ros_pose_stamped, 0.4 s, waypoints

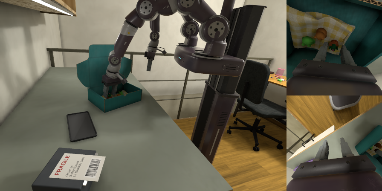R 295 -204 149, 6 0 -100, 6 100 0, 40. L 521 66 42, 15 -15 -98, 71 71 1, 44. Base. Camera 347 888 413, -3 -92 -40, -100 -1 9
right_pose: {position: {x: 0.2951, y: -0.2038, z: 0.1489}, orientation: {x: 0.029, y: 0.999, z: 0.001, w: 0.032}}
right_gripper: {position: 0.0397}
left_pose: {position: {x: 0.5215, y: 0.0663, z: 0.0418}, orientation: {x: 0.381, y: 0.918, z: -0.039, w: 0.100}}
left_gripper: {position: 0.0436}
base: {forward: 0.0000, left: 0.0000, turn_left: 0.000}

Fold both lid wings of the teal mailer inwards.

right_pose: {position: {x: 0.2946, y: -0.2042, z: 0.1490}, orientation: {x: 0.032, y: 0.999, z: 0.003, w: 0.034}}
left_pose: {position: {x: 0.5336, y: 0.0928, z: 0.1287}, orientation: {x: 0.461, y: 0.880, z: -0.019, w: 0.107}}
base: {forward: -0.0001, left: 0.0000, turn_left: 0.000}
